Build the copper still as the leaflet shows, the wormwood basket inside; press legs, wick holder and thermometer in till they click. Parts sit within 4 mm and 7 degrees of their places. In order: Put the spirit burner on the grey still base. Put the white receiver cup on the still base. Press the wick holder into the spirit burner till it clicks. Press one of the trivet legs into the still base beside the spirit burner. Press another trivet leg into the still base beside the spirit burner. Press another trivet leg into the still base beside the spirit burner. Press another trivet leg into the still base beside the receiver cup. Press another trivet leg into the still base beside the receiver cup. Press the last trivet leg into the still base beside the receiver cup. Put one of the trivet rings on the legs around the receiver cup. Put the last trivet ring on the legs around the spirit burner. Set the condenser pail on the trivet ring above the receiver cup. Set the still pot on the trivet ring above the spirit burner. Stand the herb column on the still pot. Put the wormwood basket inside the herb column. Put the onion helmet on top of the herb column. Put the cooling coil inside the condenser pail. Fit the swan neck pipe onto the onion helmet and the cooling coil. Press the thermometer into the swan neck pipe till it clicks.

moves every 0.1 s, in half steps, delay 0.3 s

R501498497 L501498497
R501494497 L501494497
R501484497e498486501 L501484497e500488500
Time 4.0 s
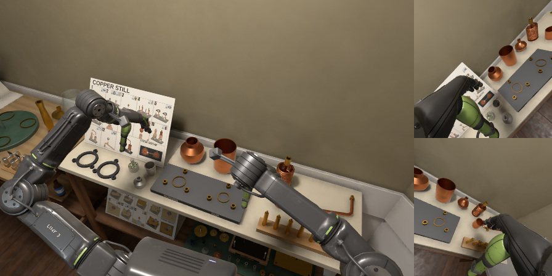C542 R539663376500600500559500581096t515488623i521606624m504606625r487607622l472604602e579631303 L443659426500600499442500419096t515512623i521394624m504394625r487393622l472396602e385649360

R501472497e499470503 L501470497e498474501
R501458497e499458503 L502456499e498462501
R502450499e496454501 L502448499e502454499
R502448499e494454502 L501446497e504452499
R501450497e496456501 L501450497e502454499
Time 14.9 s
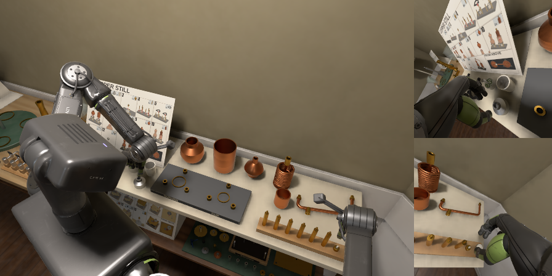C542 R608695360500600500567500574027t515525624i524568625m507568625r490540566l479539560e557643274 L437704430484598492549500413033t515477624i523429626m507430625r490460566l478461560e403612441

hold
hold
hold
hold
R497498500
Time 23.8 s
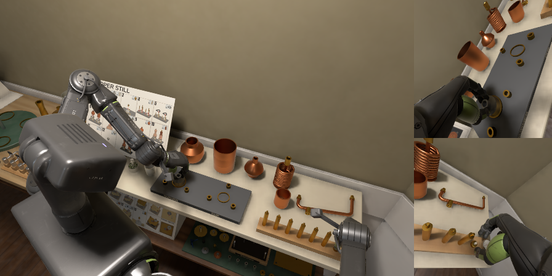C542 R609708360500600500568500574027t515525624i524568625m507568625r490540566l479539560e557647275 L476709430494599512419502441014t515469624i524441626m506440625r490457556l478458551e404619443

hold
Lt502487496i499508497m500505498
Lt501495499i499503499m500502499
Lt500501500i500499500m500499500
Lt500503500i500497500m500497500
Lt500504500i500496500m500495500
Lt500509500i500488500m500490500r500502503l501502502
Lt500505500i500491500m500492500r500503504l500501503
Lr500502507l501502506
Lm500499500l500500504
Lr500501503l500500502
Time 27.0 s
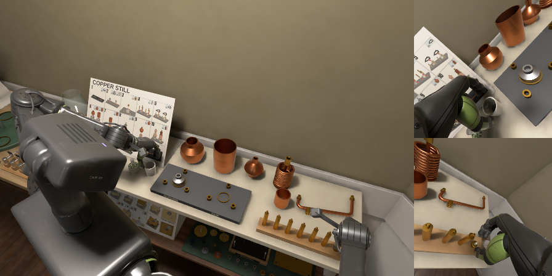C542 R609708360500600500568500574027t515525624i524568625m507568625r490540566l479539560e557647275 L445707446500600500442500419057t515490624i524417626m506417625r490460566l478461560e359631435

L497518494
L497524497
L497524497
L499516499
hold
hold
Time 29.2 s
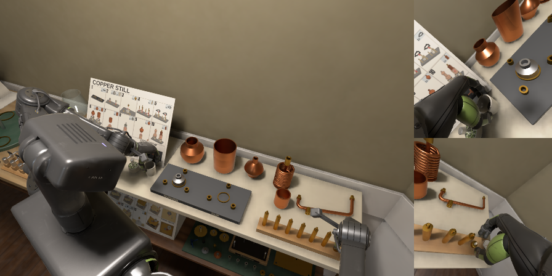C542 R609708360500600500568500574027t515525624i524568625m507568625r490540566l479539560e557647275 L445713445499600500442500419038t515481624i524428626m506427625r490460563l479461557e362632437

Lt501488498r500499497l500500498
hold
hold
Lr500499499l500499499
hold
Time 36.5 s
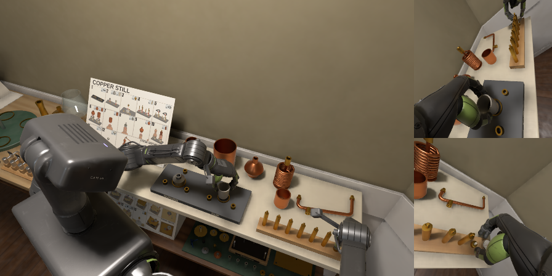C542 R609708360500600500568500574027t515525624i524568625m507568625r490540566l479539560e557647275 L520704410499600500405499469038t514481624i524428626m506427625r490457556l478458551e431686430

L499510499
L497510500501500499500
L497508500
L496504498
L496502498
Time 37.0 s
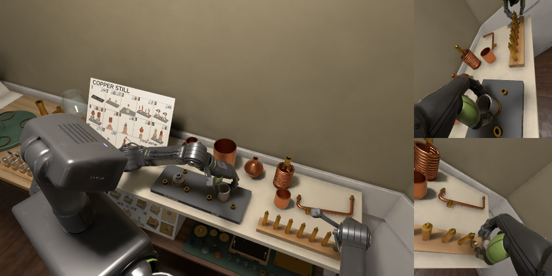C542 R609708360500600500568500574027t515525624i524568625m507568625r490540566l479539560e557647275 L520707410499600500405499469038t515481624i524428626m506427625r490457556l478458551e431687430

hold
L497502500
hold
R497498500
R499502501
R500506500497500500500
R500508500
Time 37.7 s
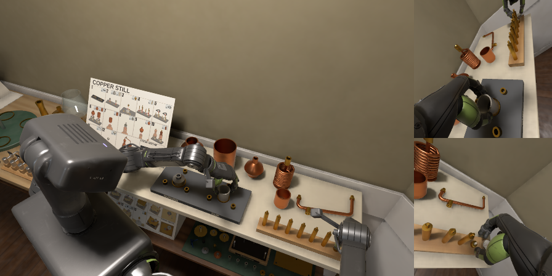C542 R609708360500600500568500574027t515525624i524568625m507568625r490540566l479539560e557647275 L520708410500600500405500469038t515481624i524428626m506427625r490457556l478458551e430688430

R499508501
R497508500
R497508500
R497508500
R497508500
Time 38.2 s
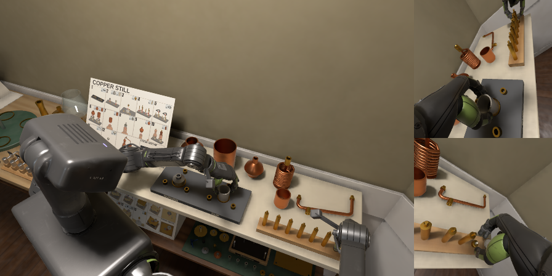C542 R609710360500600499568501574027t515525624i524568625m507568625r490540566l479539560e558648276 L520708410500600500405500469038t515481624i524428626m506427625r490457556l478458551e430688430

R497508500
R497508500
R497508500
R497508500
R497508500
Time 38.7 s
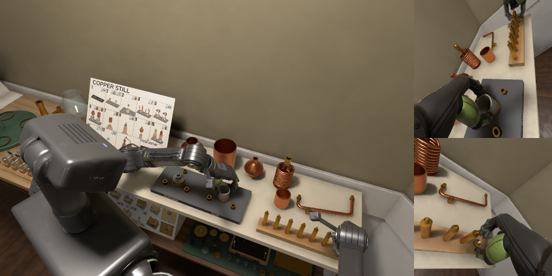C542 R609713360500600499568501574027t515525624i524568625m507568625r490540566l479539560e558649276 L520708410500600500405500469038t515481624i524428626m506427625r490457556l478458551e430688430

R497508500
R497508500
R497508500
R497508500
R497508500
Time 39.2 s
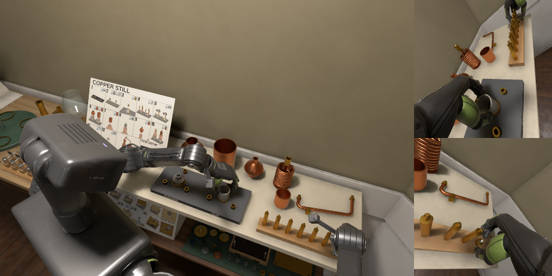C542 R609716360500600499568501574027t515525624i524568625m507568625r490540566l479539560e558650277 L520708410500600500405500469038t515481624i524428626m506427625r490457556l478458551e430688430

R497498500t500501500 L497498500
hold
hold
hold
hold
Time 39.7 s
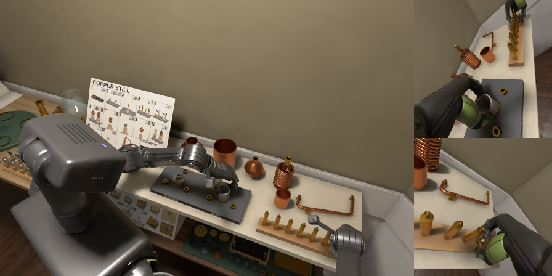C542 R609717360500600499568501574027t515526624i524568625m507568625r490540566l479539560e558650277 L520708410500600500405500469038t515481624i524428626m506427625r490457556l478458551e430688430

hold
R497496500t500506500i500495500m500495500 Lt500492499i499504499m500504499
Lt500498500i500501500m500501500
Rt500506500i500495500m500495500 Lt500502500i500498500m500498500
Rt500505500i500495500m500495500 Lt500503500i500496500m500496500
R497496500t500505500i500495500m500495500 Lt500506500i500492500m500493500r500500501l500500501
Rt500505500i500495500m500495500 Lt500508500i500490500m500491500r500501504l500501504
Rt500502500i500498500m500499500 Lt500505500i500493500m500494500r500503505l500501503
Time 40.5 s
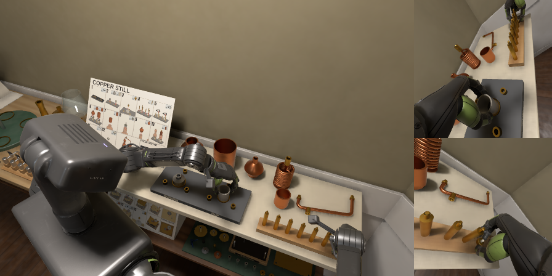C542 R609717360500600499568501574016t515531625i524562625m507562625r490540566l479539560e558650277 L520708410500600500405500469041t515483624i524427626m506426625r490457556l478458551e430688430

Rt500506498i499498499m499497498r500500499l500500499 Li499497500r500502506l501502505
Rt501511496i499496498m499495497r500500497l500500498 Li499500500r500500504l500500503
Rt501514495i499495498m500494497l500500497 Lr500500504l500500503
Rr500500497
Rt501512496r500500497l501500497 Lr500500502l501500501
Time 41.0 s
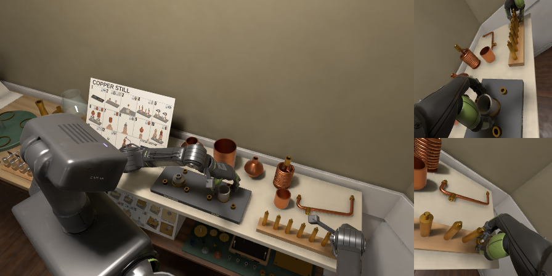C542 R610717360500600499568501574012t515533625i524559626m506560626r490540566l479539560e558650277 L520708410499600500405500469058t515489624i524417626m506417625r490460561l478460555e430688430

Ri499494498r500500497 Ll501500501
Rr500500497l501501498 Lr500500501
R497490500r500500497l500500498 L497492500l500501501
R497478500 L497482500
R497458500r500501497l500500498 L494464503
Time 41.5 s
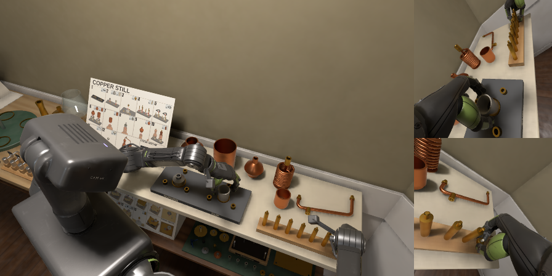C542 R610717360500600499568501574010t515535624i524559625m507560625r490540561l479539555e558650277 L520708410500600500405500469058t515490624i524417626m506417625r490460565l478460558e430688430

R496432498 L490444510l501500501
R493410501 L479428522
R486398505r499501499l500501499 L465424538500496500500
R475396512 L454426551500488500500
R461400517 L448432556500476500500
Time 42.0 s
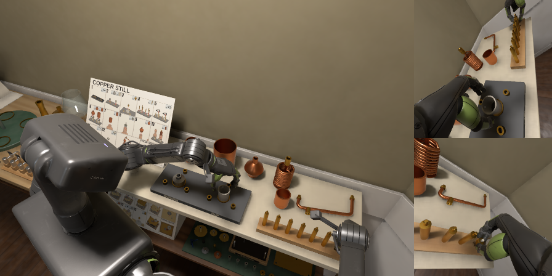C542 R610709360500600499568500574010t515535624i524559625m507560625r491541557l479539552e558648275 L519701411500600500405500469058t515490624i524417626m506417625r490460566l478461559e431685431

R448410524500498500500r500502499l500501499 L445438559500468500500
R435424533500496500500 L444442563500466500500e469458529
R422442539499494501500 L444444563500466500500e456434538
R411462545499494501500e503476524 L442446564500466500500e445420540
R405482547500494500500e503480527 L441448566500466500500e439416534
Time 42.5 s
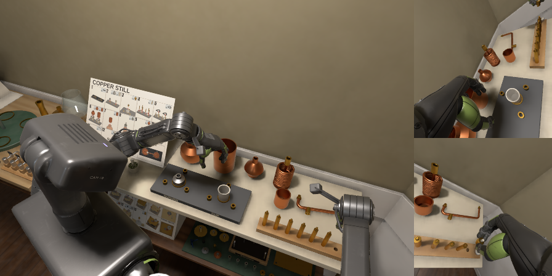C542 R602683363500600500567500574010t515535624i524559625m507560625r490542556l478541551e557641275 L508682425500600500411500454058t515490624i523417626m506417625r490460566l479461560e426676438

R403496549500492500500 L441448566500466500500e441424525
R403506549500492500500 L441448566500464500500e447432516
R405516547500492500500 L441452566500464500500e447440511
R406520546500492500500 L441458563500472500500e450448505
R406518546501494501500 L448462556500486500500e453468502
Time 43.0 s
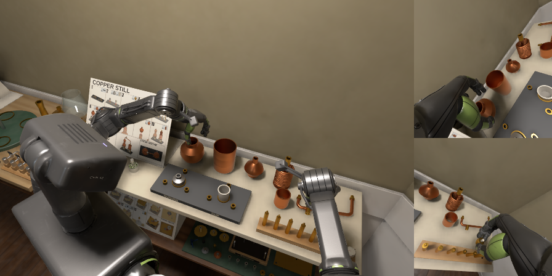C542 R576675377500600499562500578010t515535624i524559625m507560625r490543556l478541551e558635283 L491667444500600500433500426058t515490624i523417626m506417625r490460566l479461560e408653448

R405520547500494503500 L459476544500494500500e465486500
R406520549499492501500t500511497m499493497 L473492527
R408518547500492500500 L487498512
R408518545500492500500
R406520546500492500500 L500498497
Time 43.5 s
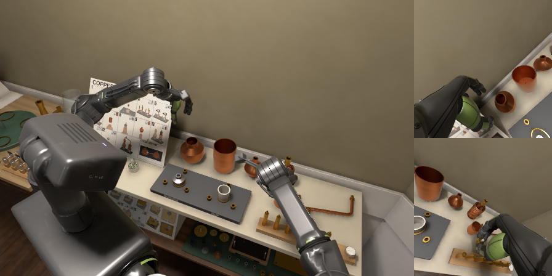C542 R554680389500600499558501582010t515535624i524559625m507560625r490543556l478541551e559634294 L479658458500600500447500415058t515490624i523417626m506417625r490460566l479461560e398646448

R406518546501492501500 L500498497
R406518546501494501500
R406518546501494499500
R406520546501492499500
R408520545501492501500
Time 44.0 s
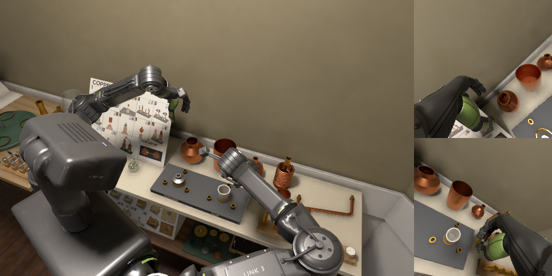C542 R526686404499600499551501586010t515534624i524559625m506560625r490543556l478541551e555634320 L477659460500600500447500415058t515490624i523417626m506417625r490460566l479461560e396646448

R408520545501492501500
R411520545500492500500
R411522545500494500500
R413522542501494501500
R421520538
